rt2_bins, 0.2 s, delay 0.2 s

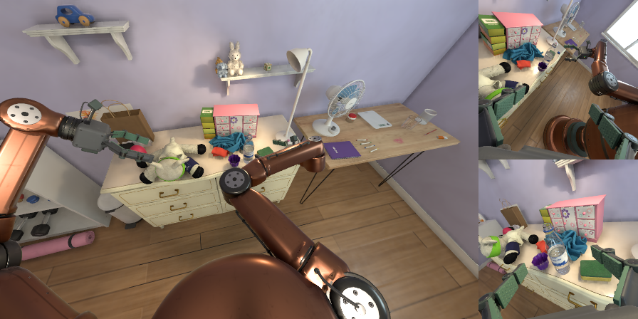R 694 -274 173, 77 50 -40, 54 -84 -2, 138. L 592 202 384, 7 -75 -66, -90 -33 28, 138. Camera 157 -16 789, 62 -14 -77, -22 -98 0

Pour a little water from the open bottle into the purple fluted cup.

0 128 128 128 128 128 128 0 128 128 128 128 128 128 0
